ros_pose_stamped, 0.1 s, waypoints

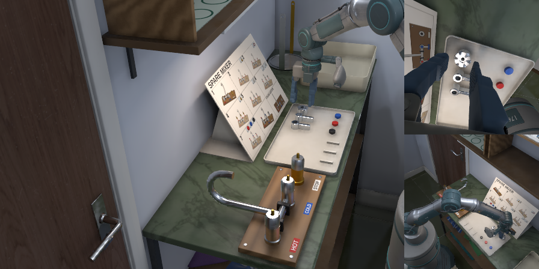R 665 -115 57, 0 0 -100, -86 -51 0, 47. Base. Camera -363 1015 924, 70 -45 -55, -58 -81 -8
pose: {position: {x: 0.6647, y: -0.1149, z: 0.0573}, orientation: {x: -0.868, y: 0.496, z: 0.001, w: 0.000}}
gripper: {position: 0.0470}
base: {forward: 0.0000, left: 0.0000, turn_left: 0.000}

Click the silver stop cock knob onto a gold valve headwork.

pose: {position: {x: 0.6663, y: -0.1174, z: 0.0530}, orientation: {x: -0.868, y: 0.497, z: 0.000, w: -0.002}}
base: {forward: 0.0004, left: -0.0004, turn_left: 0.000}
